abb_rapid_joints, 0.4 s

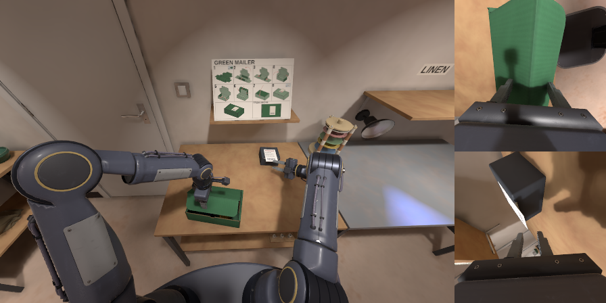R joints 24 64 -32 67 96 76 -24, 636 -382 86, 71 63 -33, -49 10 -87, 29. L joints -17 36 16 107 -37 50 -51, 418 28 168, 7 -3 -100, -95 30 -8, 72. Torso joints 488. Base. Camera 56 -13 768, 73 -10 -68, -13 -99 0
T_ROB_R: MoveAbsJ [23.7,64.2,-31.8,67.0,95.7,75.6,-23.7], vmax, fine, tool0;
T_ROB_R: g_MoveTo 29.0;
T_ROB_L: MoveAbsJ [-17.0,36.3,15.6,106.7,-36.6,50.2,-51.3], vmax, fine, tool0;
T_ROB_L: g_MoveTo 72.3;
Set_torso [488.3];
Set_base [0.0,0.0,0.0];

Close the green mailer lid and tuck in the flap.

T_ROB_L: MoveAbsJ [-16.9,41.1,14.3,103.6,-37.9,49.5,-51.4], vmax, fine, tool0;
